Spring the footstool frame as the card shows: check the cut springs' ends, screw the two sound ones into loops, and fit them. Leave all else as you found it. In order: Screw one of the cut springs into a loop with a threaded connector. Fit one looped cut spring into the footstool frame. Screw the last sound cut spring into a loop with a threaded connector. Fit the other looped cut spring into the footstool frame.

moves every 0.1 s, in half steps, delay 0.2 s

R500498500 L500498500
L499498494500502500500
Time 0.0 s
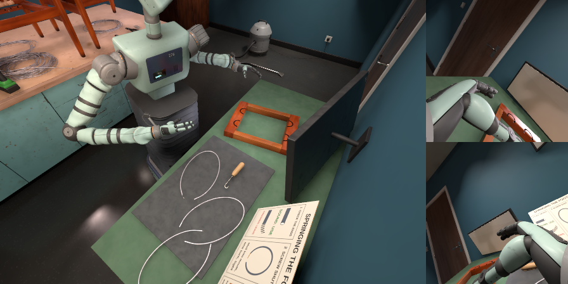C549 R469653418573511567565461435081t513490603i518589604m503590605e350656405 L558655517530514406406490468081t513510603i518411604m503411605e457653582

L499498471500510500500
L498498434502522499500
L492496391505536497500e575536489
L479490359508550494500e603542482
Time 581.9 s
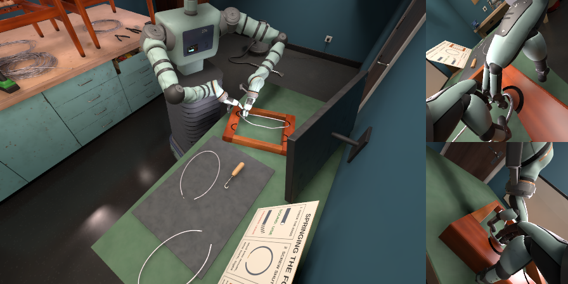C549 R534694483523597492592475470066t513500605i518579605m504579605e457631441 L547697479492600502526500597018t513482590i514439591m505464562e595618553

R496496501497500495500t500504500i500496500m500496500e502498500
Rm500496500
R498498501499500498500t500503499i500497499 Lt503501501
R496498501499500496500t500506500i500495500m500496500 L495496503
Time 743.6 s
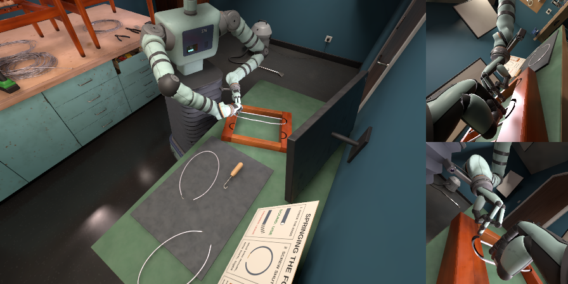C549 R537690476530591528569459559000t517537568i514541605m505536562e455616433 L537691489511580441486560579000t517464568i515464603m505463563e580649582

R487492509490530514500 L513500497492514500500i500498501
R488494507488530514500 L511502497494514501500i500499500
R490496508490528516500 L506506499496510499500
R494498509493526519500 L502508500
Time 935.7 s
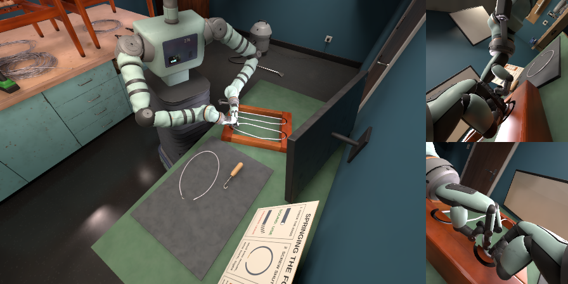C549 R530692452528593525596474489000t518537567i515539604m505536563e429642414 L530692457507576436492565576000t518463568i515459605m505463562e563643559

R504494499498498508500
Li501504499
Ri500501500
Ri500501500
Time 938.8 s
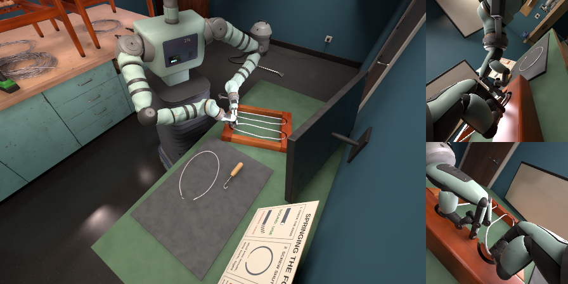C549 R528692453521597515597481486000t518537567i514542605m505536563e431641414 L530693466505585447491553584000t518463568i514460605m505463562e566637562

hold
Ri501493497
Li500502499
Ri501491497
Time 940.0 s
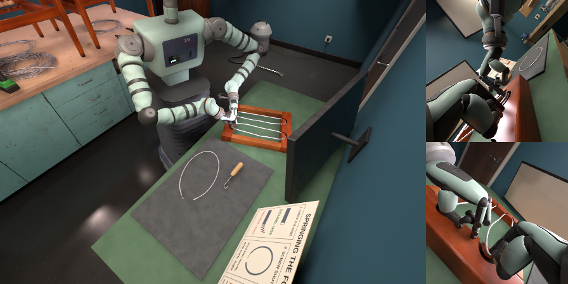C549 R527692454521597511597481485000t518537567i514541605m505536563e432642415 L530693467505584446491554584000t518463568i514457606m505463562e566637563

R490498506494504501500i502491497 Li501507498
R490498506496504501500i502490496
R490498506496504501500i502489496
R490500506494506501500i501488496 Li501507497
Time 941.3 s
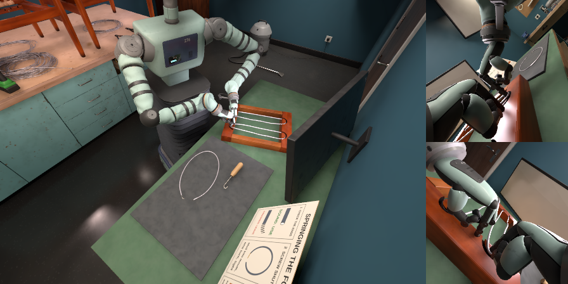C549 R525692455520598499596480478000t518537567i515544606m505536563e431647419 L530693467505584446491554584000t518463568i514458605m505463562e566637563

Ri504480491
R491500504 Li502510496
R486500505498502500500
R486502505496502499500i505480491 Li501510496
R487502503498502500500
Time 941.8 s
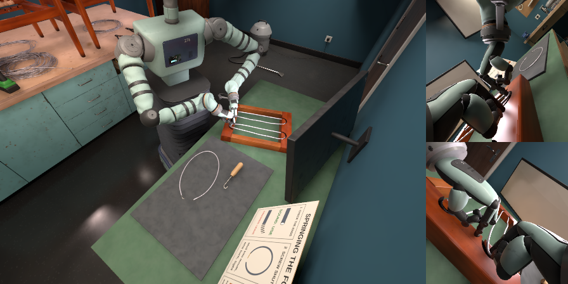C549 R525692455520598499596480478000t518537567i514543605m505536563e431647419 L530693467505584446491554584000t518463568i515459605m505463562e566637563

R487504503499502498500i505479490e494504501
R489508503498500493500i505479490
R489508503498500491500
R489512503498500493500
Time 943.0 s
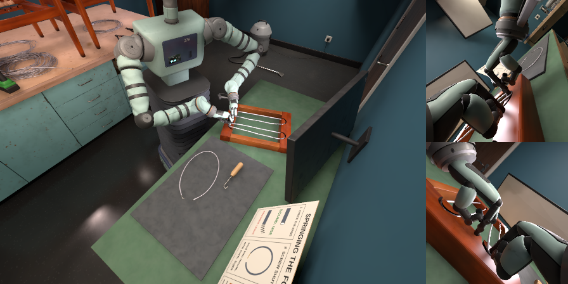C549 R523693456542590492588457478000t518537567i514542605m505536563e422654423 L529693467505584446491554584000t518463568i514460604m505463562e566637563

hold
Ri506477488
hold
R494518501500498500500i506476487
R492518500501496496500
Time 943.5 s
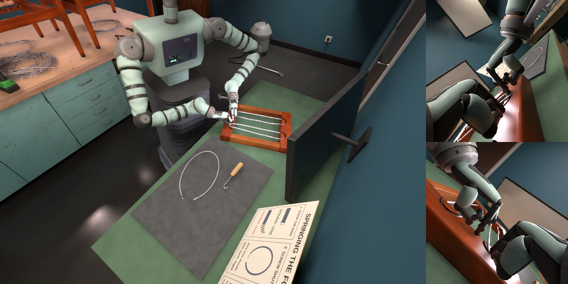C549 R523693456546588491586453479000t518537567i514543605m505536563e420656424 L529693467505584446491554584000t518463568i514460604m505463562e566637563

R491520502503496495500i506476487
R491520502504496493500
R491522502504496493500i506475486
R491522502504496493500
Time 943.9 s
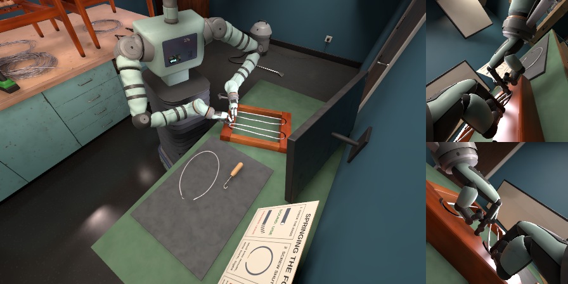C549 R523693456550586493584450480000t518537567i514542605m505536563e419656424 L529693467505584446491554584000t518463568i514460604m505463562e566637563

R492522500505494495500
R494522501507494496500e490500498
R494522499509494496500i507474485e492502498
R494524499509492498500i507473485
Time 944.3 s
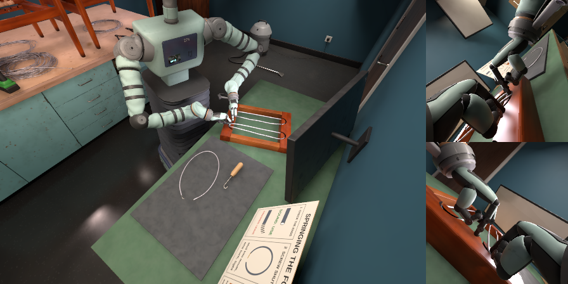C549 R523693456556582497581444482000t518537567i514543605m505536563e416657425 L529693467505584446491554584000t518463568i514460604m505463562e566637563

R496524499509492498500
R496524499509492496500
R496524499509492496500i507473484
R496526499509494498500
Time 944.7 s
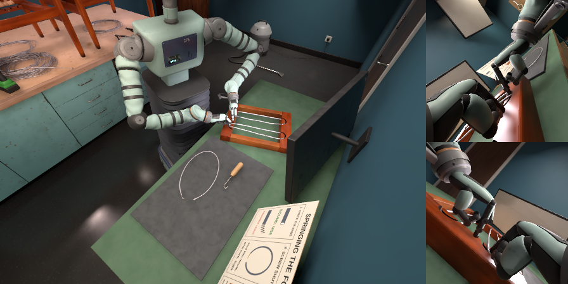C549 R523693456561579505579441482000t518537567i514542605m505536563e414656423 L529693467505584446491554584000t518463568i514460605m505463562e566637563

R496526501504496499500 Li501508497
Ri507473484
hold
Ri507472483 Li501507497
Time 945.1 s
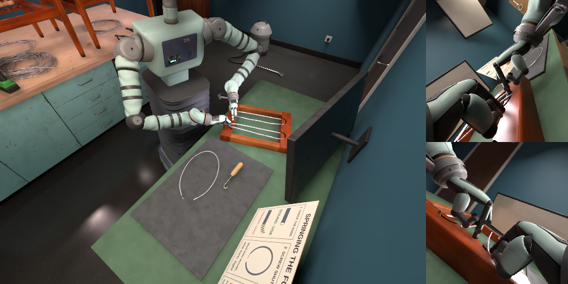C549 R523693455564576512577438483000t518537567i514542605m505536563e412658424 L529693467505584446492554584000t518463568i514460605m505463562e566637563

hold
Li501506497
Li501507497
hold
Ri507471482
hold
Ri508471482 Li501505498
hold
Li501506497
Ri508471481
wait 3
Ri508471481
L500508500i501505498
R498524501 L500500500504502501500
L500492500
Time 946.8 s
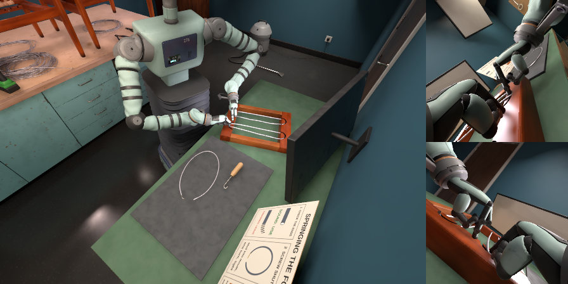C549 R523693455564576512576438483000t518537567i514541605m505536563e412658425 L529693466505584446492554584000t518463568i515462604m505463562e566637563

L498484500502502499500
R496524501i507472482 L499480496504504499500i500501499
L502482484512506501500i500498501
L504484474520510501500
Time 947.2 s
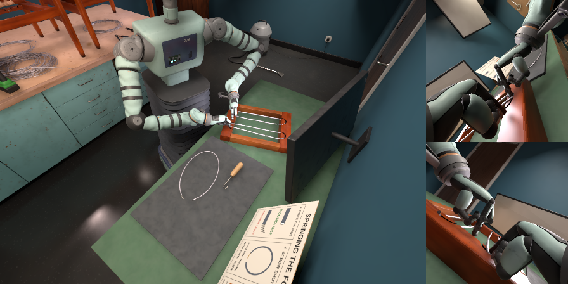C549 R523693455564576512576438483000t518537567i514541605m505536563e412658424 L529691467505586448493552585000t518464568i515465603m505463562e567635562

L505484470523512499500i500498501
L503486472522512501500i499498501
Ri507472483 L500492473520510501500
L498498475519510498500i499498501
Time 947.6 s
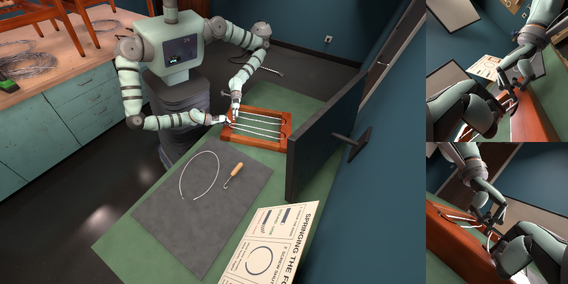C549 R523693455564576512577438483000t518537567i514541605m505536563e412658424 L530688461501592461499539592000t518463568i515462604m505463562e572628554

L496500474519512498500
Ri507473483 L497502477516510500500e509466445
L497508487510506500500
R495524503501500504500 L497512495
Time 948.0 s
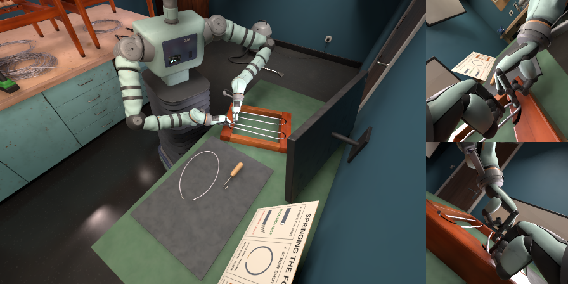C549 R523693455564576512577438483000t518537567i514540604m505536563e412658424 L530689456498597475507525596000t518463568i515460604m505463562e576621542

L496510499
L498508501
L498506501
L498504501
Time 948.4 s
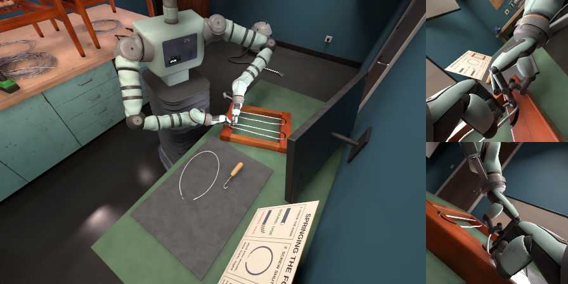C549 R523693455564576513577438483000t518537567i514540605m505536563e412657424 L529691455498597478509523597000t518463568i514460605m505463562e576620538

L499502506
Ri507474483 L498500508502500499500
L500498508
L500498508502500500500
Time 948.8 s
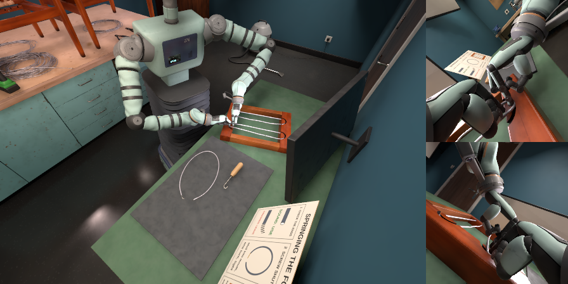C549 R523693455564576513577438483000t518537567i514540605m505536563e412657424 L529692456498597478509522597000t518463568i514460605m505463562e576621538

hold
Ri507473483
L500500500
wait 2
Li500502499
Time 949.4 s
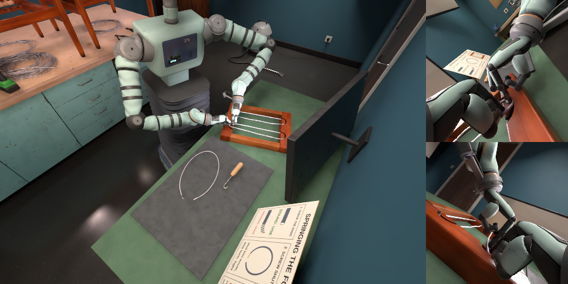C549 R523693455564576513577438483000t518537567i514541605m505536563e412658424 L529692457498598479509521597000t518463568i514459605m505463562e576621539

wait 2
L502500500i501504499
Ri507472483
Li501504499
L502500500i500502499
hold
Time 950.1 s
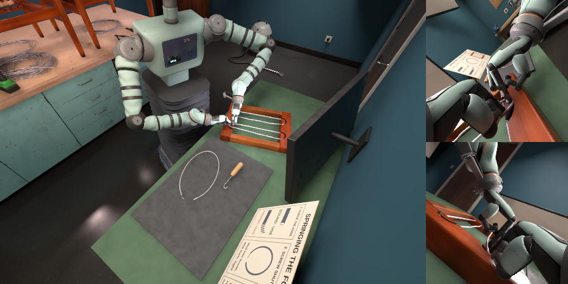C549 R523693455564576513577438483000t518537567i514541605m505536563e412658424 L529692457498598479509521597000t518463568i515460605m505463562e576621539

Ri507473483
L500498498i500501499
L500496498
L501496496i500501500
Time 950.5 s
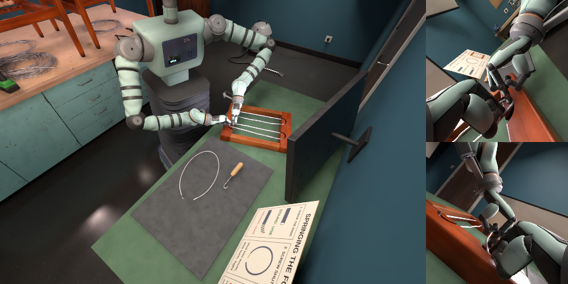C549 R523693455564576513577438483000t518537567i514540605m505536563e412657424 L529692457498598479509521597000t518463568i515461604m505463562e576621539

L500494498i500501500
L499496506500498500500
L499498512500496500500i500499500
L501498513502494500500i500499500
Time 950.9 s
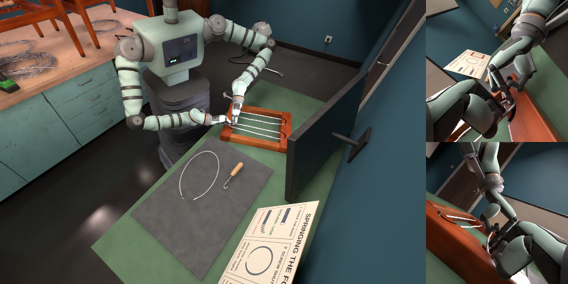C549 R523693455564576513577438483000t518537567i514540605m505536563e412657424 L530692457498598479509521597000t518463568i515462604m505463562e576620538

L500500510502492500500
R496524501i507474483 L500502510502492499500
L499502512502494499500
L499502512502492500500
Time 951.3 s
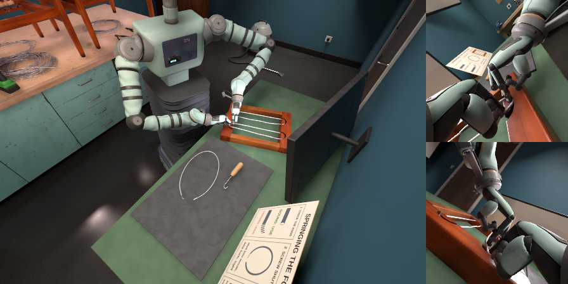C549 R523693455564576513577438483000t518537567i514540605m505536563e412658424 L529692459500598480503520598000t518463568i514457605m505463562e576622540

L499504512504490501500i500505498
L499504512504490501500i501507498
Ri507473483 L499504514502488500500i501509497
L499506514502488500500i502512496
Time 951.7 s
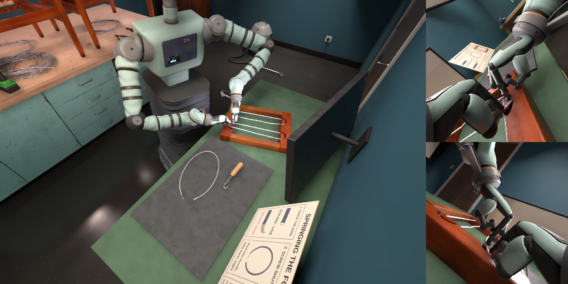C549 R523693455564576513577438483000t518537567i514541605m505536563e412658424 L529692460500598481498519598000t518463568i513454606m505463562e575623541

L499506512502492500500i502515495
Ri507472483 L499506512504496499500i503516495
Li503518494
L500506510502498500500i503519493
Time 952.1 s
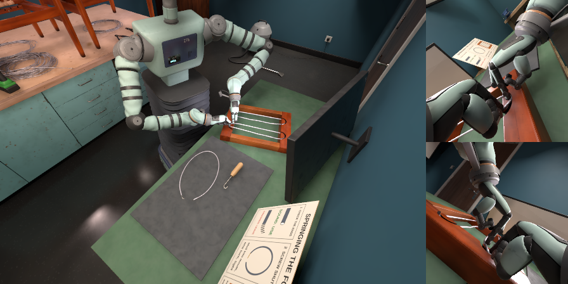C549 R523693455564576513577438483000t518537567i514541605m505536563e412658425 L529692461502598481491519598000t518463568i513451607m505463562e575625542

Li503521492
L498506510i503522491
Li499522490
Li502524489
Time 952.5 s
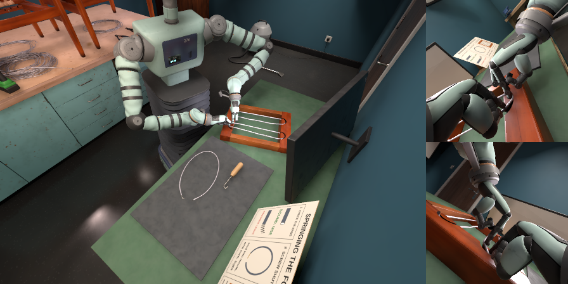C549 R523693455564576513577438483000t518537567i515539604m505536563e412658424 L530692461502598481490519598000t518463568i518452607m505463562e575625542

Li505524489
Ri506474483 Li506525489
hold
L500506510502494500500i506526488
L497506512500488500500i507528486
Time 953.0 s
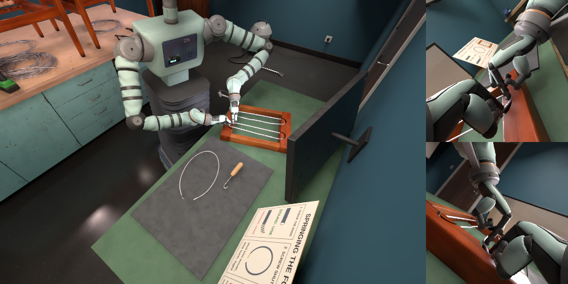C549 R523693455564576513577438482000t518537567i514540604m505536563e412658424 L529692461502598482490519598000t518463568i513453606m505463562e574625542

L497506514500486500500i507529486
L494506515500486500500i508529485e493518502
L492508515500486500500i508530484
L492508515500486500500i508531483
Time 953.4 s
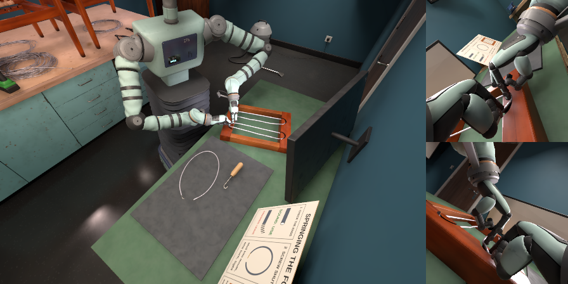C549 R523693455564576513577438483000t518537567i514540605m505536563e412658425 L529692462504598481483520597000t518463568i513454606m505463562e573628542

L492508517501484502500i509531483
R496524499 L490506516501486502500i509532482
L490506514502492500500i509532481
hold
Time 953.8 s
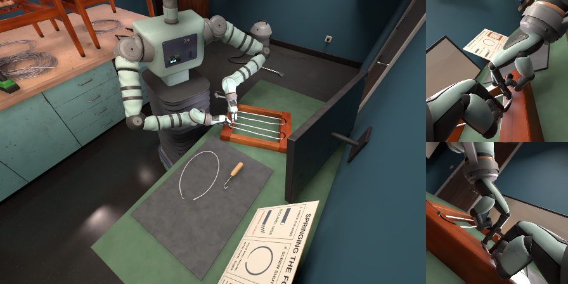C549 R523693455564576513577438483000t518537567i514540605m505536563e412658424 L528692462506598479472522594000t518463568i514455606m505463562e571633543

Li509531482
Ri506474483 Li509531481
hold
Ri506474484 Li509532481
L496502509501500502500
R497524497i506475484 L496504509498502500500
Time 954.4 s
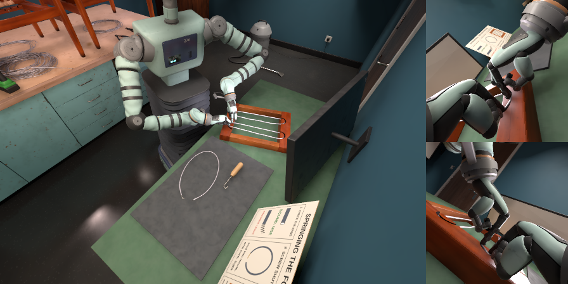C549 R523693456564576513577438483000t518537567i515539604m505536563e412658424 L528693463508598479469522592000t518463568i514456606m505463562e570635543

Ri506475485 L500504502492504498500i504511492
R496524499 L501506496490504498500i499496503
Ri506476485 L501506496491504496500i498493505
Ri506475484 L502508499489504495500i498491506
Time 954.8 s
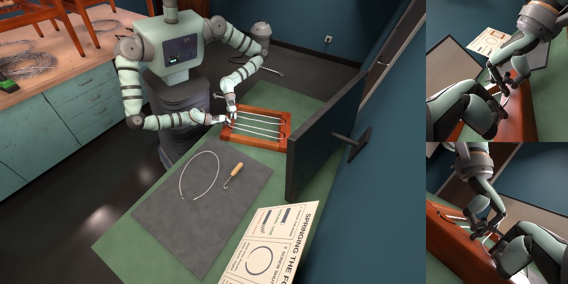C549 R523693456564576513577438483000t518537567i515539604m505536563e412658424 L527693464507597476470525592000t518465568i518475597m505463562e570635544

R494522501 L503512497486504497500i498491504
Ri506476485 L503514497488502497500i498491504
L502516499489502495500i498490505
L502518499487502495500i497487505e494512509
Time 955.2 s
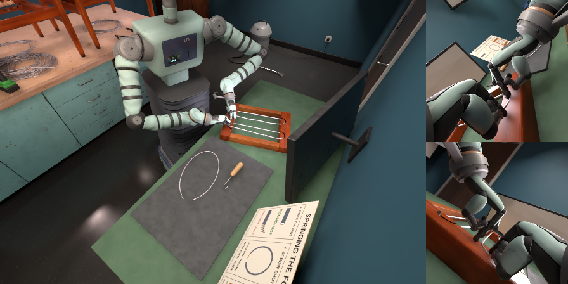C549 R523693456564576513577438483000t518537567i514541605m505536563e412658425 L527693464509594467474534590000t518464568i516471600m505463562e569636547

L503520497489502495500
R498522500i506473484 L506520493493502496500i498487505
Li498489503
hold
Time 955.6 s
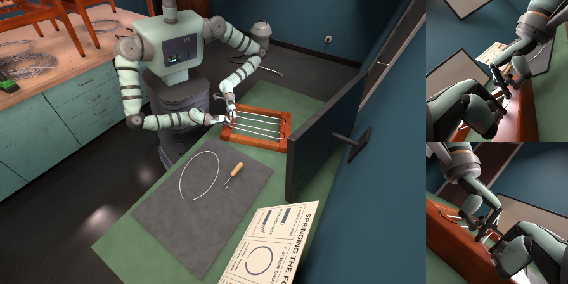C549 R522693456564576512577438483000t518537567i514542605m505536563e411658425 L527693464511590458477543587000t518464568i515464603m505463562e569637550

Ri507472483 Li498489503
Li498488504
Li498487504
L506516493
L502510499i497485504
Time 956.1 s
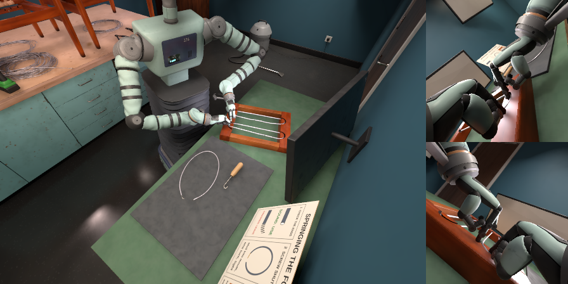C549 R522693456564576512577438483000t518537567i514542605m505536563e411658425 L527693464511589457478545587000t518464568i515464603m505463562e568637550

L500500502
L502494499500502500500i497487503
Ri507472483 L503490497498504500500i500499500
L502488499498506500500i501508498
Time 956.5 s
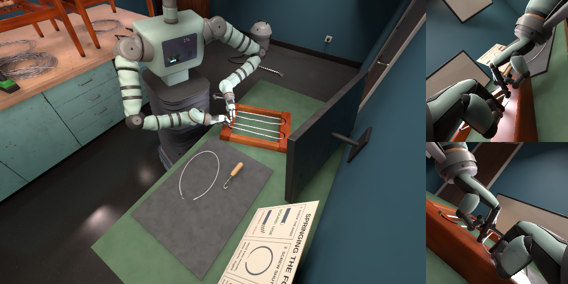C549 R522693456564576513577438483000t518537567i514541605m505536563e411658425 L527693465511590457478544587000t518463568i513453606m505463562e568638551

L503488497498508500500
L506492491494514499500i501505499
L510498486490518498500
L508504492492512498500
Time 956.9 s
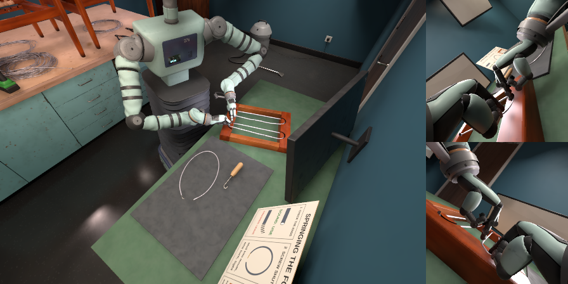C549 R523693456564576513577438483000t518537567i514541605m505536563e411658424 L528691464509589455482546587000t518463568i514458605m505463562e570635551

L502508499
Ri506474483 L500510500
L498508500
Ri506474484 L498508500i500501500
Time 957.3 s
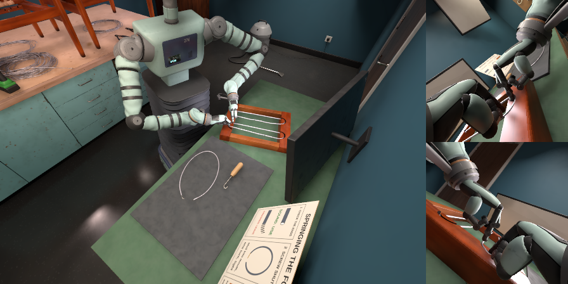C549 R523693456564576513577438483000t518537567i514540605m505536563e411658424 L529692463507587450490550586000t518463568i515459605m505463562e571633552

L500508500
L504508499500502500500e503496495
L509508496502504500500
L514508495
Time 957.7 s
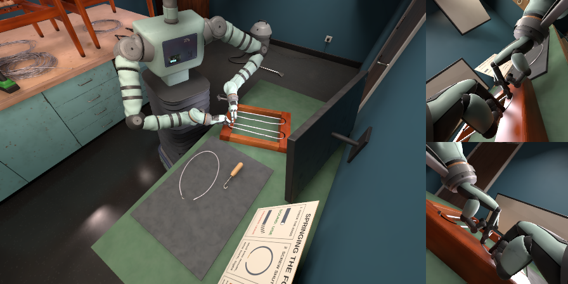C549 R522693456564576512577438483000t518537567i514541605m505536563e411658425 L529693463507586450490551586000t518463568i514459605m505463562e570634552

Ri507472483 L516508494502502500500
L518510494500502500500
L518510494500502500500
Ri507472482 L514512495
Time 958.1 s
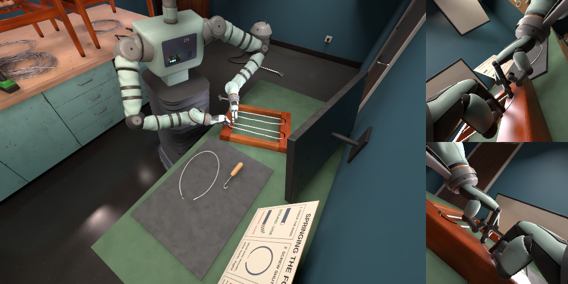C549 R522693456564576512577438483000t518537567i514542605m505536563e411658425 L530693462504586450492550586000t518463568i515461604m505463562e571632551

L507510496
hold
Ri507472482 Li499498501
hold
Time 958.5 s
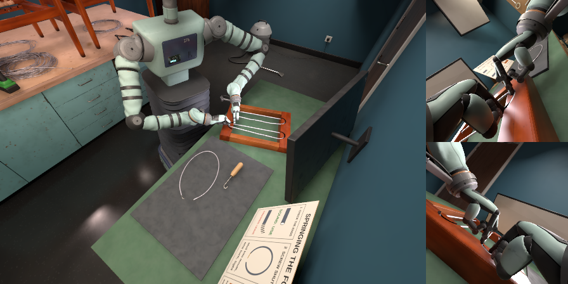C549 R522693456564576512577438483000t518537567i514541605m505536563e411658425 L532694462503586449493551586000t518463568i515462604m505463562e571631552

Li499497501
hold
Ri507471482 Li499497501
Li499496501
L507498498
Ri507471481 L507490498
L505482497
Ri507472482 L500480498
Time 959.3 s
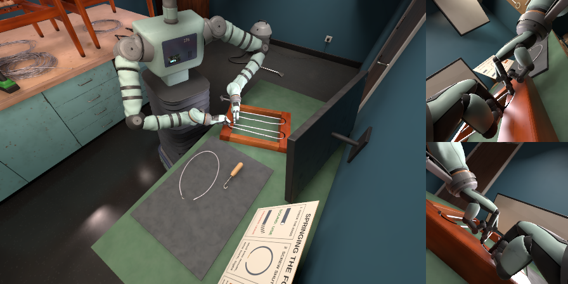C549 R522693456564576512577438483000t518537567i514541605m505536563e411658425 L532694462504586450493550586000t518463568i515461604m505463562e572631552

L486486499496492499500i500498501
L469494499494482499500
L463498499492478498500i500499500
L463500499490478498500e466558496
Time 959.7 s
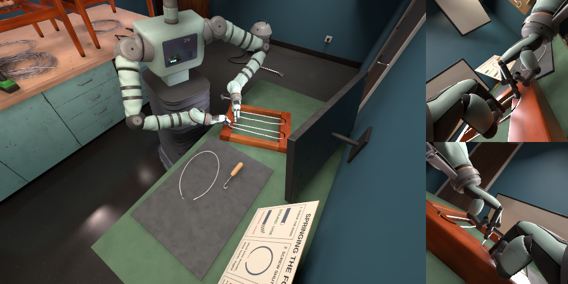C549 R523693456564576512577438483000t518537567i514540605m505536563e411658424 L532691461505586449491551585000t518463568i515460604m505463562e572631552

Ri507473482 L475502500494486499500i500501500
L490506500i500501500
Ri506473483 L496508499
L498508500i500501500
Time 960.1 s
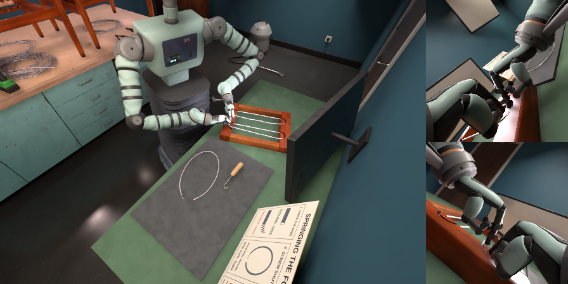C549 R523693456564576512577438483000t518537567i514540605m505536563e411658425 L525691461514583446479556580000t518463568i515459605m505463562e565642551

L500510500
L500510500
L500512502
L500514500
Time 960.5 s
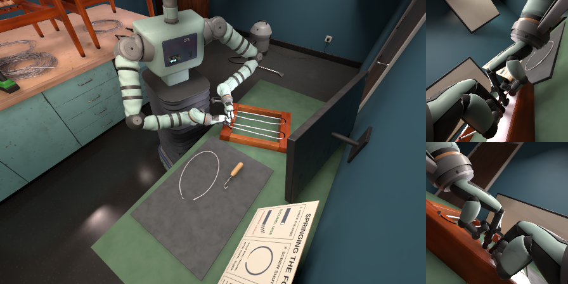C549 R523693456564576512577438483000t518537567i514540605m505536563e411658425 L525693461514583445479556580000t518463568i515460604m505463562e565643551

L500514498i500501500
Ri506473483
Li501503499
Li501505499
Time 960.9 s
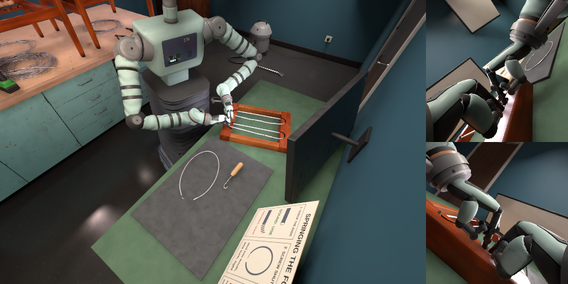C549 R522693456564576512577438483000t518537567i514541605m505536563e411658425 L524694462514582445479557580000t518463568i514457605m505463562e564644552

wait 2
R498518500 L501514494i501506498
R498514500
R500510500 L501516496
R500508500
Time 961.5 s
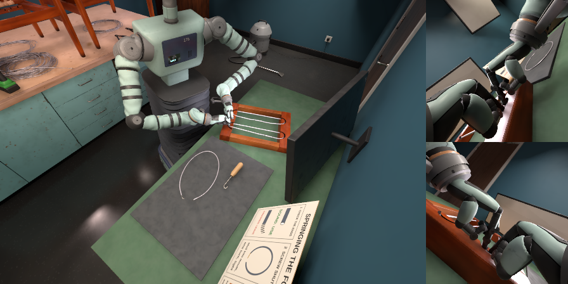C549 R522693456564576512577438483000t518537567i514541605m505536563e411658425 L524694462514582445479557579000t518463568i514458605m505463562e564644552

R498504501i506475484 Li501506498
R496502501 L500518498
R496500501
R494496501
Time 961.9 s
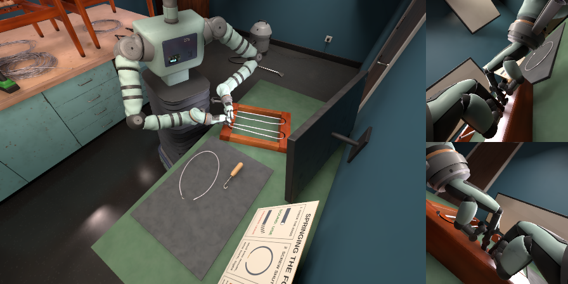C549 R523693456563576512577439483000t518537567i515538604m505536563e412657424 L524694462514582445479557579000t518463568i514458605m505463562e564644552

R493494502i505478486
R493492502500498502500
R496490501497488505500i505480487 Li501507497
R499492498494478509500i505482488
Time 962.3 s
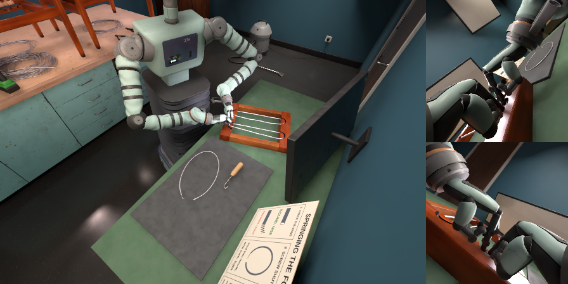C549 R524693456563577512578439483000t518537567i515536603m505536563e413657424 L524694462514582444479557579000t518463568i514458605m505463562e564644552

R507494496493474511500i500501501
R509496496493474511500i498508504
R509494496491474510500i499507504 L500518498
R507494498491474510500i499506503 L500518498
